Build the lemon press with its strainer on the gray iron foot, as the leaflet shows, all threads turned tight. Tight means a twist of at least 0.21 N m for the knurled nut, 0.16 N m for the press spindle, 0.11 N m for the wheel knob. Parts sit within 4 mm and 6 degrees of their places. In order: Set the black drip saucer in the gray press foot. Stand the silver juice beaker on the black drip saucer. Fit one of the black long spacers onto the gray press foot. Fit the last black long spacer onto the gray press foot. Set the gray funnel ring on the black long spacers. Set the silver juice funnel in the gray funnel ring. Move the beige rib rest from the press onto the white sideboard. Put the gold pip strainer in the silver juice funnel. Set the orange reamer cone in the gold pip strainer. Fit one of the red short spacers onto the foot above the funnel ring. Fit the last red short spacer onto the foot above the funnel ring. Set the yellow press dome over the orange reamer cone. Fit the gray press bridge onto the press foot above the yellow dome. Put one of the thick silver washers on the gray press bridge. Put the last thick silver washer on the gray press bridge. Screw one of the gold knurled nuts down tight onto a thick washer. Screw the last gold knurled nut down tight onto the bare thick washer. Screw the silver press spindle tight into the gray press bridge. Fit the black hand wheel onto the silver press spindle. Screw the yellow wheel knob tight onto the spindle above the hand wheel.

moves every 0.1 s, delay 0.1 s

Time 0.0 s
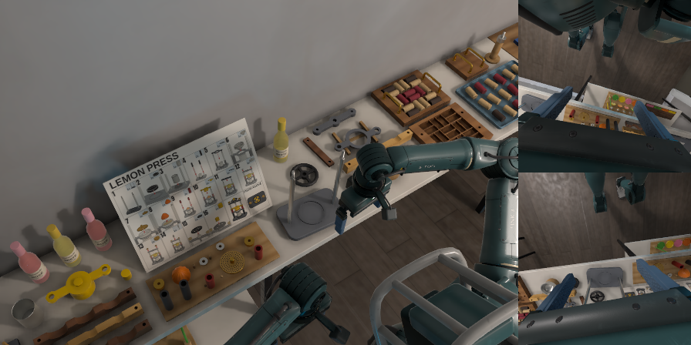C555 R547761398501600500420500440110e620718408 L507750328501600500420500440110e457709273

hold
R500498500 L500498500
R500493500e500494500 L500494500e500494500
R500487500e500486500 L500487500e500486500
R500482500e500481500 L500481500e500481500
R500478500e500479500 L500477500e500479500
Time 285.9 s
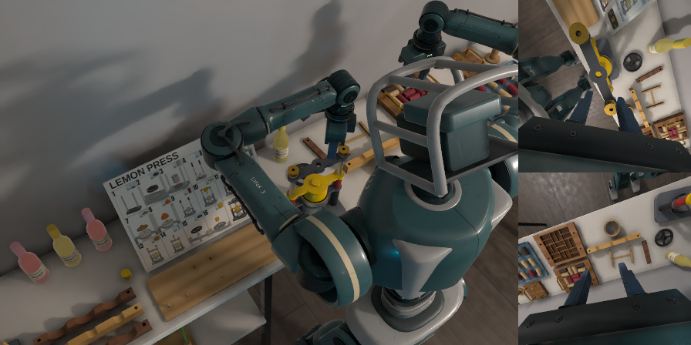C555 R595752500501600499411501454050e662703468 L537757447500600499509501600043e470706409

L519500509501480500500
L513500506501486500500
L506500503500493500500
hold
hold
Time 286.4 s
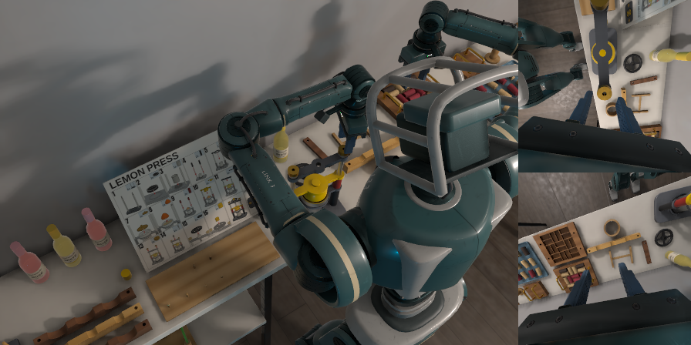C555 R595752500501600499411501454050e662703468 L544757451500600499482501598043e478705414

hold
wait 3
L500505500
L500510500
L500513500
L500514500
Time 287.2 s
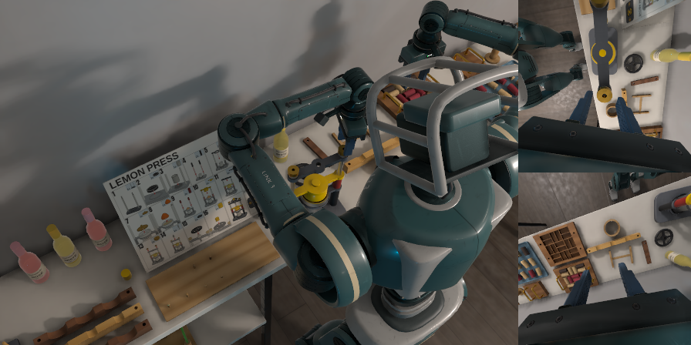C555 R595752500501600499411501454050e662703468 L544761451500600499482501598043e478707415

L500513500
L500510500
L500505500
L500502500
hold
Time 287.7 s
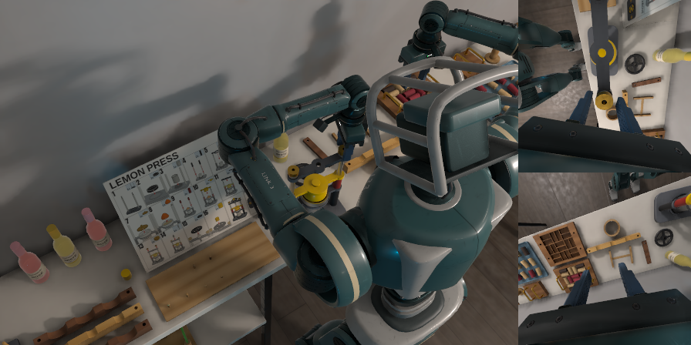C555 R595752500501600499411501454050e662703468 L544765451500600499482501598043e478709415

L500500500501499499476
Le499496499
L500500500500500500500
L500500500
hold
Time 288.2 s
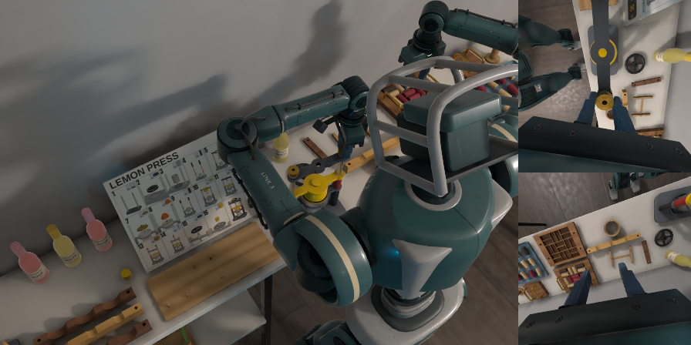C555 R595752500501600499411501454050e662703468 L544765451501600500481500598029e478708415

hold
hold
L500500500500509500500
L500500500500516500500
L500500500500513500500
hold
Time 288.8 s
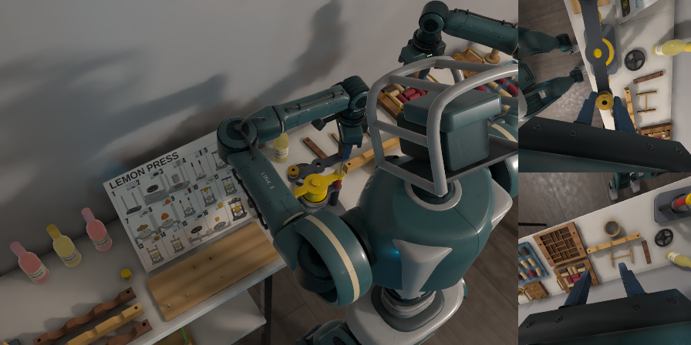C555 R595752500501600499411501454050e662703468 L544765451501600500496500600030e478709415

hold
L500500500500506500500
L500500500500511500500
L500500500500508500500
hold
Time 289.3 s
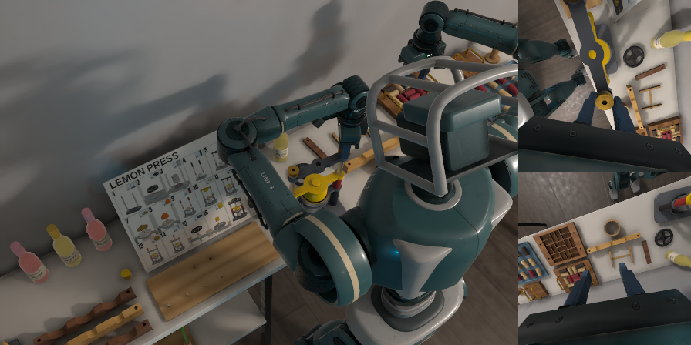C555 R595752500501600499411501454050e662703468 L544765451501600500505500600030e477709415

hold
L500500501500501501513
hold
hold
hold
hold
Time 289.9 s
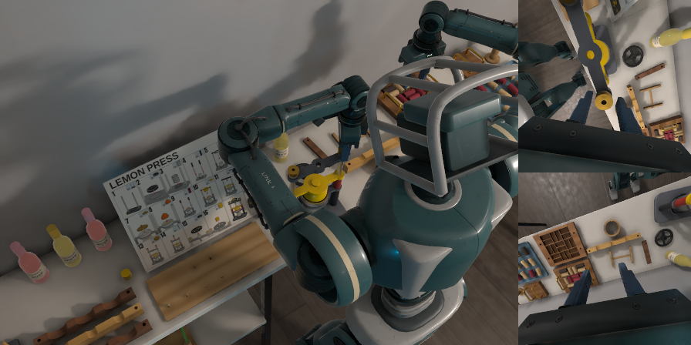C555 R595752500501600499411501454050e662703468 L544765451500600500507500600042e478709415

hold
R494502503500500500506 L500491500
R486504507500499500500 L498482499500499499500
R477506512 L489479495500493499500
R473508514500498500500 L478481490500486500500
R476507512 L467488486500479500500
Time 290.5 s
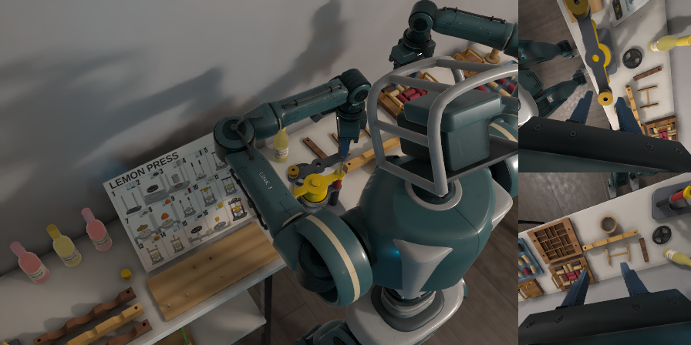C555 R587755505501600499412501452056e654700474 L539757449500600500496500600042e473705411

R484505508 L461495483500475500500e468494474
R492502504 L458498482500473500500e466495469
L457498481499472500500e468497467
L457498481499472500500e470498465
L458498482500473500500
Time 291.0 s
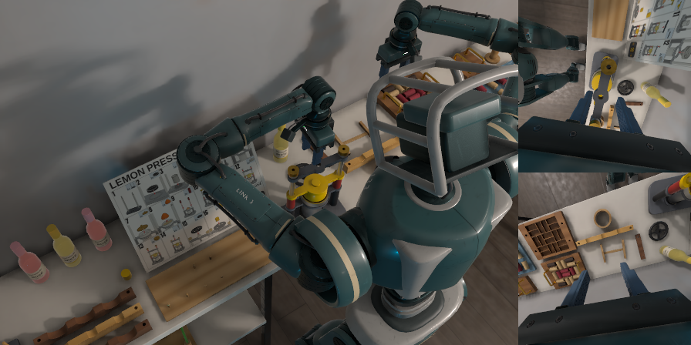C555 R582756507501600499412501452056e650700476 L517755438501600500448501585042e456703394

L458499482500473500500
L458499482499473500500
L458498482499473501500
L457498482499473501500
L458499482500473500500
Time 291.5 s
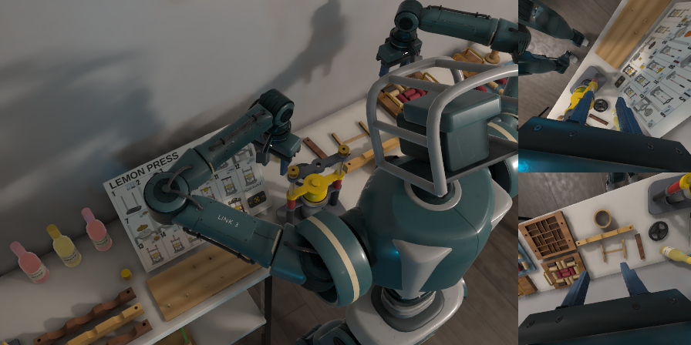C555 R582756507501600499412501452056e650700476 L496755429500600500415501552042e446704376

L457499481500473500500e489500457
L457498481500473500500
L458497482500473500500
L457498481499472501500
L457499482499472501500
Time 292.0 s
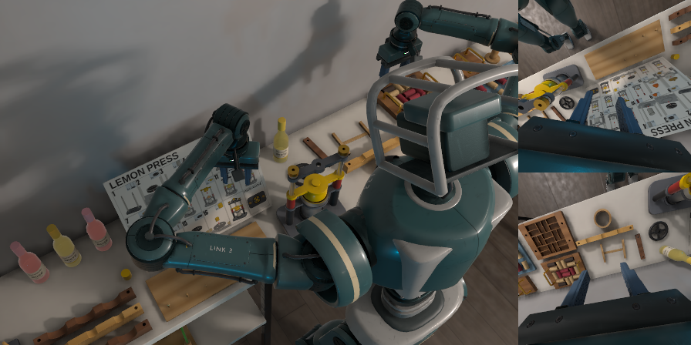C555 R582756507501600499412501452056e650700476 L470754417501600500400501497042e440707349

L458499482500473500500
L458498482500474500500
L459498482500474501500
L462499483500475501500
L470499487500480500500
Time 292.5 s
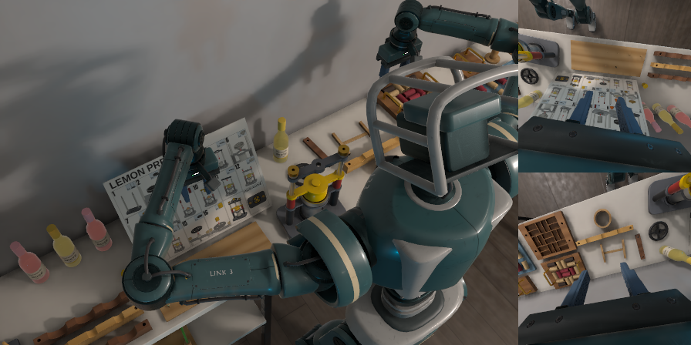C555 R582756507501600499412501452056e650700476 L450753408500600500412500453042e441710336

L480499491499487500500
L490499496499494500500
hold
L500500500
hold
hold
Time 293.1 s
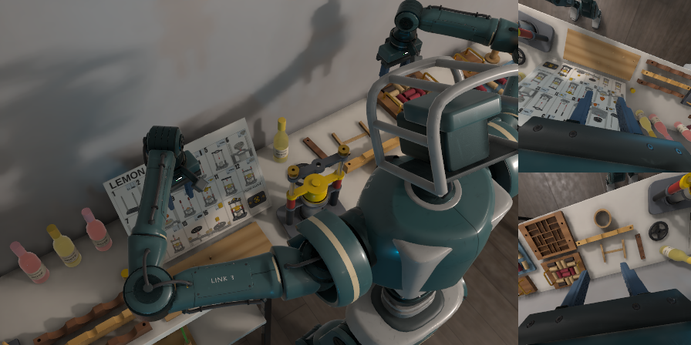C555 R582756507501600499412501452056e650699476 L442753405500600499420500439042e442711331

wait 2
B500498500
B500495500
B500491500
B500489500
B500487500
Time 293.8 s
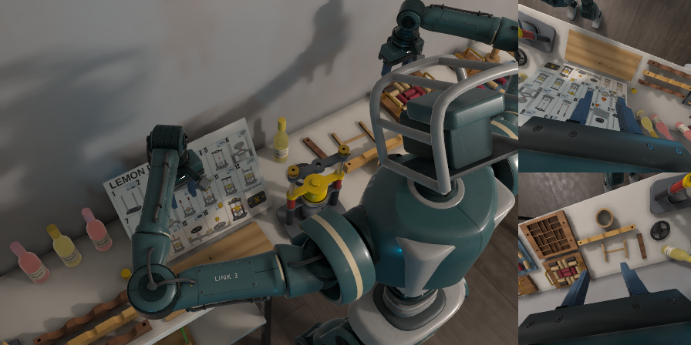C555 R585756509501600499412501452056e653699478 L445753406500600499420500439042e444711333

B500484500
B500481500
B500479500
B500477500
B500475500
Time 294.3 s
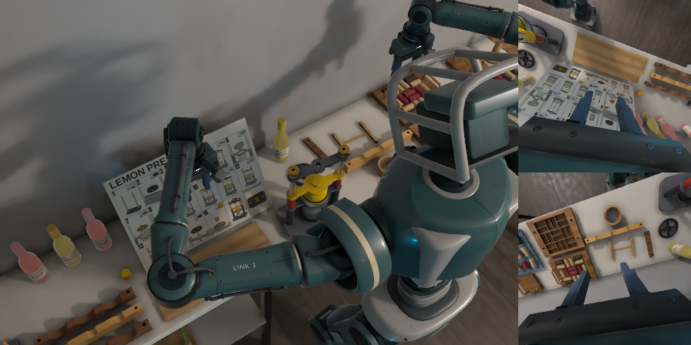C555 R594756514501600499412501452056e662699483 L454753412500600499420500439042e453711338

B500473500
B500471500
B500469500
B500467499
B500466499
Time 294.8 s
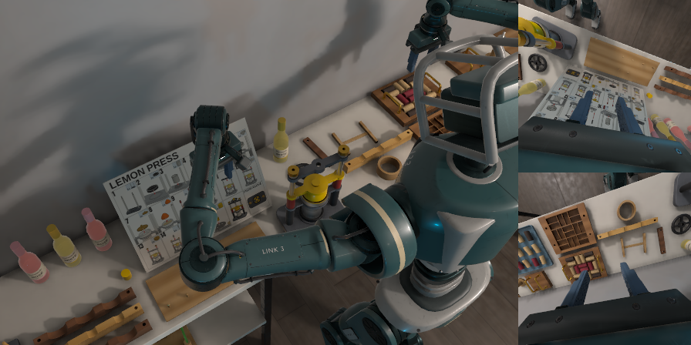C555 R608756523501600499412501452056e675699492 L468753421500600499420500440042e467711347

B500465500
B500464500
B500463500
B500461500
B500461500
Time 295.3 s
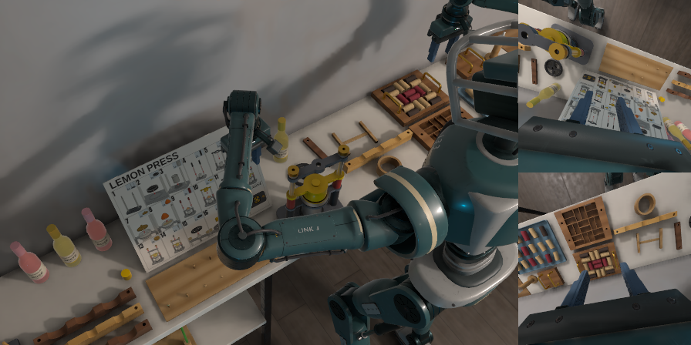C555 R623756533501600499412501452056e689699500 L483753430500600499420500440042e480711355

B499461500
B499460500
B500460500
B500461500
B500461499
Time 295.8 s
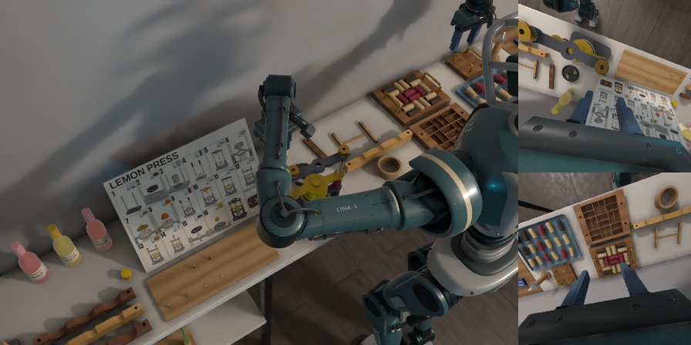C555 R644756545501600499412500452056e711699514 L504752443500600499420500440042e503711369

B500462499
B500462500
B500463500
B500464500
B500465500
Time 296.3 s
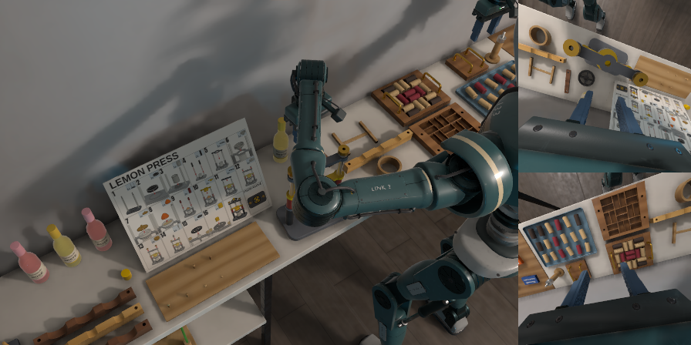C555 R661756556501600499412501452056e729699525 L521752454500600499420500440042e520711380

B500466500
B500469500
B500470500
B500472500
B500474500
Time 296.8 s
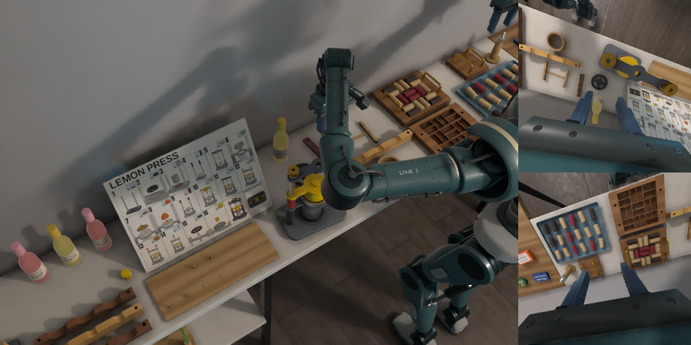C555 R675756564501600499412501452056e741699532 L534753462500600499420500440042e532711388

B500476500
B500478500
B500480500
B500483500
B500485499
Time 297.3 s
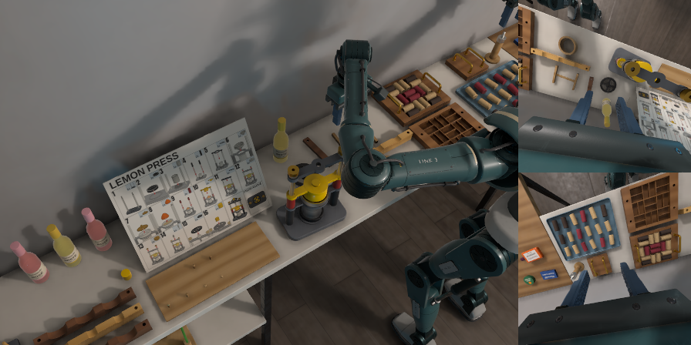C555 R686756572501600499412500452056e753699540 L546752469500600499420500440042e544711396

B500488499
B500491500
B500493501
hold
B500499500
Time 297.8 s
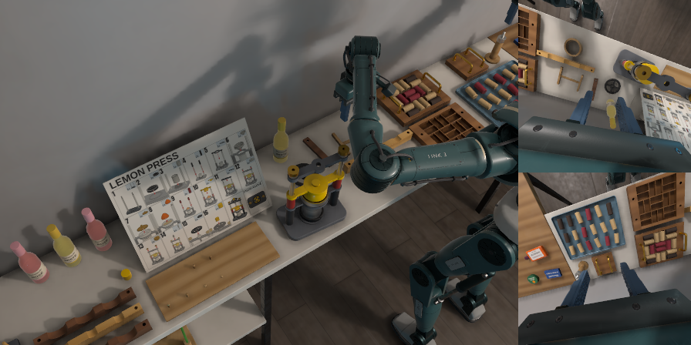C555 R690756574501600499412500452056e757699542 L550752472500600499420500440042e548711398

hold
hold
hold
R501501501
R503505505
R506511511
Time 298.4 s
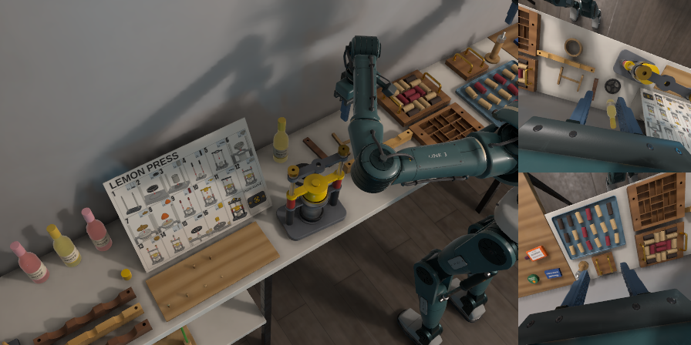C555 R690756574501600499412501452056e757700542 L549753472500600499420500440042e548711398

R510520520
R513527527
R515531530
R517533532
R517533533
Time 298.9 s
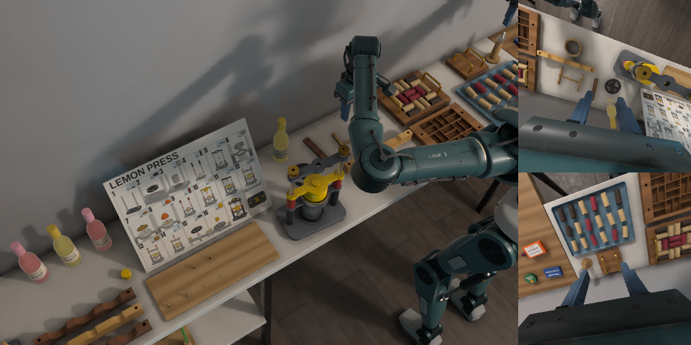C555 R695768585501600499412500452056e757704544 L549753472500600499420500440042e548711398

R517533533e489510507
R517533533e486510508
R517533534e483514509
R515531531e481515509
R513528527
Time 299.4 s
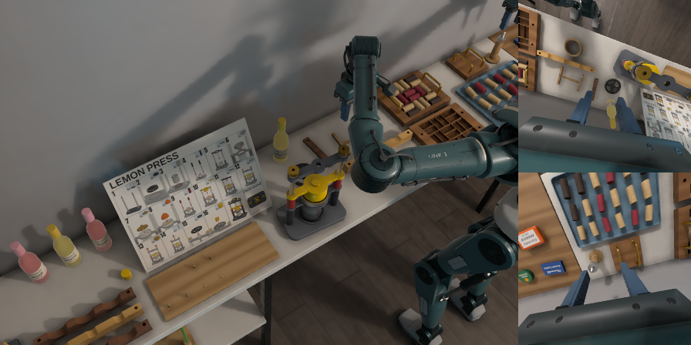C555 R706788605501600499412500452056e747713549 L549753472500600499420500440042e548711398

R510520521
R506512513
R503506506
hold
R500500500
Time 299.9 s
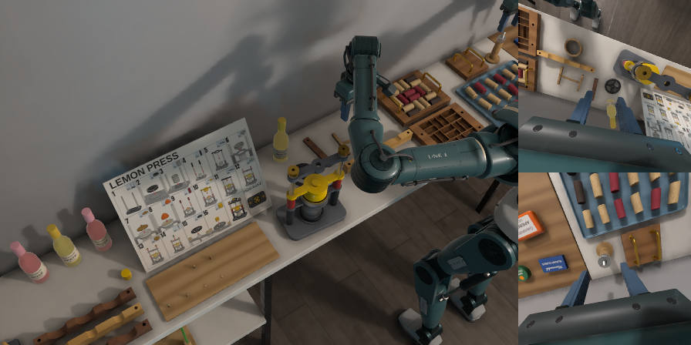C555 R709796613501600499412500452056e742717551 L549753472500600499420500440042e548711398

hold
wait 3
R500506500500500500492
R500512500
R500517500
R500517500
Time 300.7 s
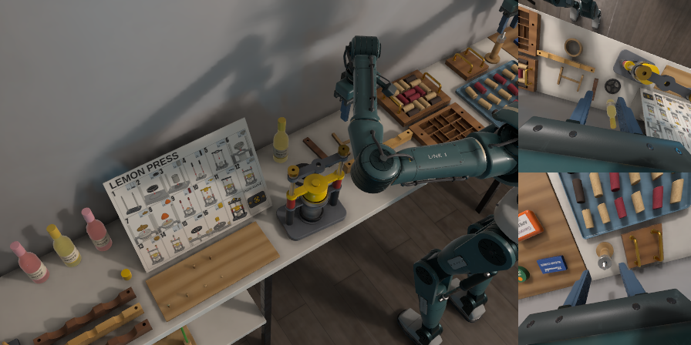C555 R710799613501600499412500452048e741720551 L549753472500600499420500440042e548711398

R500518500
R500518500
R500516500
R500513500
R500507500
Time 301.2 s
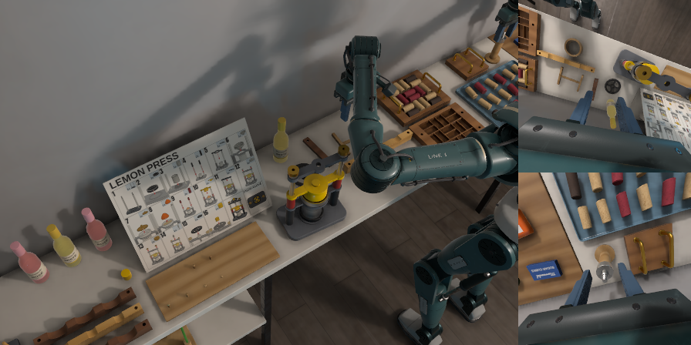C555 R710808613501600499412500452048e739724551 L549753472500600499420500440042e548711398

hold
hold
R500500500500500500470
hold
hold
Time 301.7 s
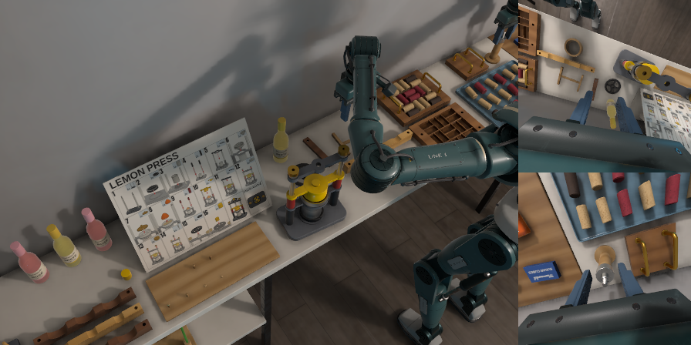C555 R710810613501600499412500452043e739725551 L549753472500600499420500440042e548711398

hold
hold
hold
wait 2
R500491500
R500482500
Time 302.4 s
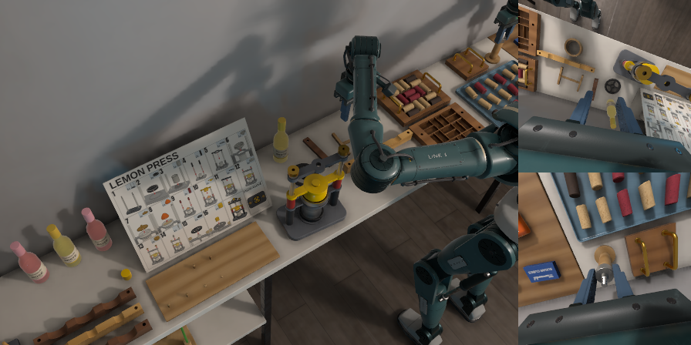C555 R710809613501600499412501452029e739724551 L549753472500600499420500440042e548711398

R500472501e507484499
R500465500e508479499
R500461500
R499463498
R492467490
